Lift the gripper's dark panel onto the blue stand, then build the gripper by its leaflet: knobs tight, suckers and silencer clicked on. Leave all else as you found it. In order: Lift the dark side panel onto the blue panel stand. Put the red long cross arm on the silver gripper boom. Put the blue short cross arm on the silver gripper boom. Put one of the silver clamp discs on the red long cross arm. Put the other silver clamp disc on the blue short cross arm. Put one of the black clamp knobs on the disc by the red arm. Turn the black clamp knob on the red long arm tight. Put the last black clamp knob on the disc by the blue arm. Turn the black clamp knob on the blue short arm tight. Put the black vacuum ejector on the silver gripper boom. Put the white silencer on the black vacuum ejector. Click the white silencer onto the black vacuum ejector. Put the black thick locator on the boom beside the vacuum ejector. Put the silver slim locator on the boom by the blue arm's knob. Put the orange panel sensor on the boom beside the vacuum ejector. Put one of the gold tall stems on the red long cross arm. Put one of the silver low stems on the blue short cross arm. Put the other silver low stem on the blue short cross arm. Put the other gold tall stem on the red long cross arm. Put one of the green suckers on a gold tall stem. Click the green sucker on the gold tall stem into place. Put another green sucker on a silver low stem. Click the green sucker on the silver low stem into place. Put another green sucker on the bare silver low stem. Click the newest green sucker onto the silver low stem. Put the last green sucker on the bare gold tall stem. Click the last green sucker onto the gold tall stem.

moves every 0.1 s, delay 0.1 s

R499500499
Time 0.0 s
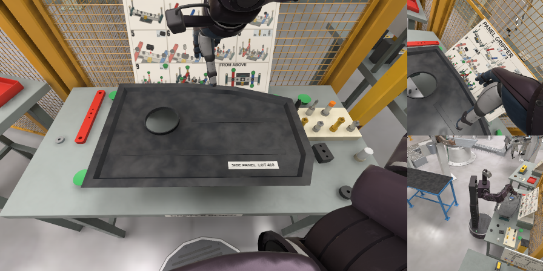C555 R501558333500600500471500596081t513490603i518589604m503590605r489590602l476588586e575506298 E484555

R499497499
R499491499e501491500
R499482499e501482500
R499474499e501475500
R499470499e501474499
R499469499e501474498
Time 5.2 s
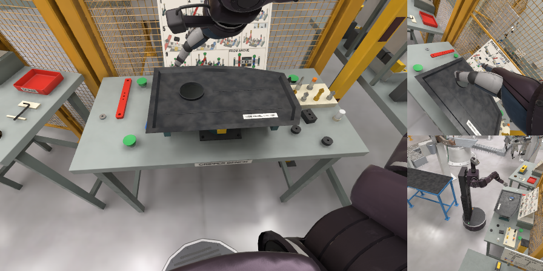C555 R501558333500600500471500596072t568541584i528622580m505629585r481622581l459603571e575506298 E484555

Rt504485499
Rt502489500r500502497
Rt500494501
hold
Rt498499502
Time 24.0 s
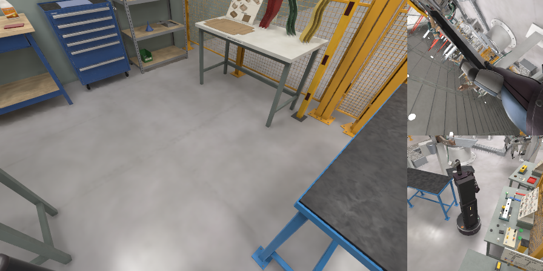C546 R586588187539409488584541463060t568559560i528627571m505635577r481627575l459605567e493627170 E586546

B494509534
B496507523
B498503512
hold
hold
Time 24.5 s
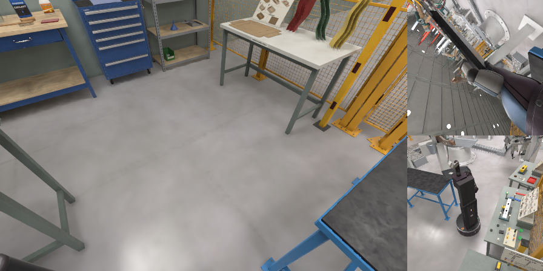C546 R586588187539409489584541463060t568559560i528627571m505635577r480627575l459605567e493627171 E586546

hold
hold
R499495502501500495500
hold
hold
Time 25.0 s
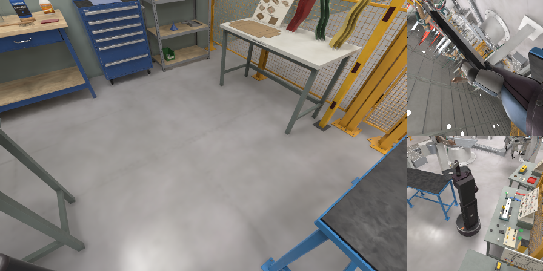C546 R586588187539409488584541463060t568559560i528627571m505635577r481627575l459605567e493627171 E586546

R500496501
E493500
E474502
R499496501 E446505
E414508
E384511
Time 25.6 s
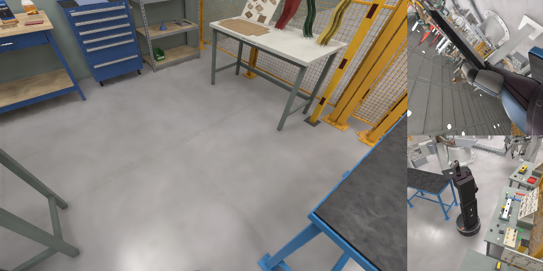C546 R588588191540409490585541468060t568559560i528627571m505635577r481627575l459605567e496627171 E583546

E359514
E340516
E331516
E330516
E337515
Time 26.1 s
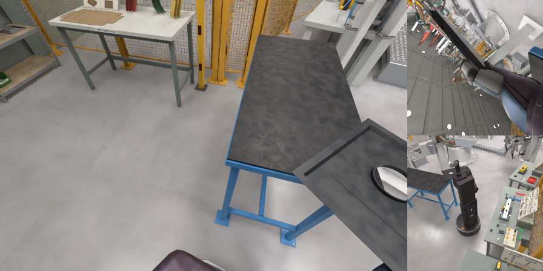C550 R591587260536409519585541534060t568559560i528627571m505635577r481627575l459605567e536626184 E541550

E352514
E376512
E405509
E438506
hold
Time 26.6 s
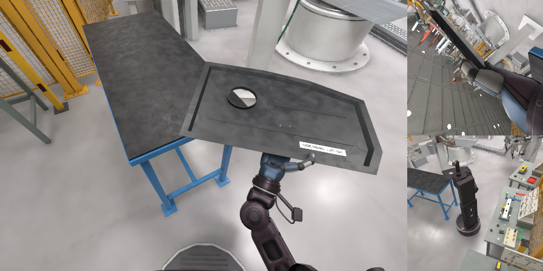C554 R547586314514409539540541582060t568559560i528627571m505635577r481627575l459605567e558624221 E498554

hold
hold
hold
hold
hold
R488503506504495500500
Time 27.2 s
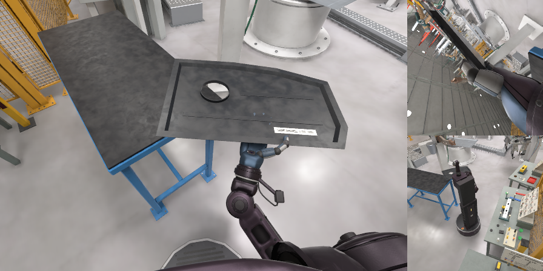C555 R537585319509409540530541586060t568559560i528627571m505635577r481627575l459605567e559624227 E492555

R477510512504491500500
R469515517504488500500
R469515517504488499500t501500497
R471515517504488499500t502498497r500496506
R471515516504488499500t503497497
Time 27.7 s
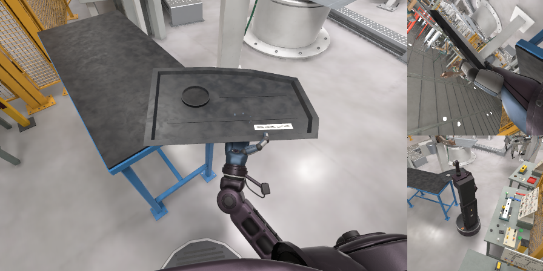C555 R526593325502409541517541590060t568558560i528627571m505636576r481627575l459605567e559625233 E492555

R471514516504488500500t503497497
R470514516503488500500t503497497
R470514516503488500500t502497497
R470515516503488500500
R471514515504488501500
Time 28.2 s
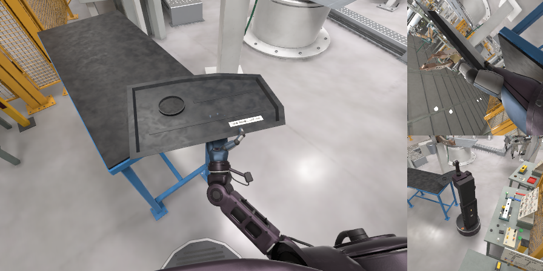C555 R511602333491409542499542591065t569554560i528627572m505636576r481627575l459605567e557626244 E492555

R471514516504488501500
R470514516503488501500
R471514516503488501500
R471514515503488501500
R472515515503488501500
